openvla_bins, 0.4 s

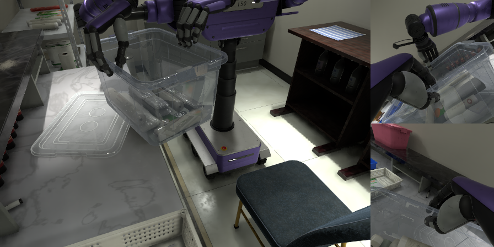R -259 -199 909, 11 95 30, -81 26 -53, 5, tips 26 67 217, 37 104 220, 8 92 218, -22 94 213, -48 109 191. L 7 -356 1097, -35 89 29, 71 5 70, 9, tips 27 -69 217, 37 -103 219, 7 -104 218, -22 -106 212, -48 -105 190. Camera 1565, -3 -80 -60

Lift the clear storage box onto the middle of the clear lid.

43 101 181 129 160 152 0 128 128 128 128 127 128 128 128 128 128 128 128 128 128 128 76 128 141 130 161 151 0 128 128 128 128 128 128 128 128 128 128 128 128 128 128 128
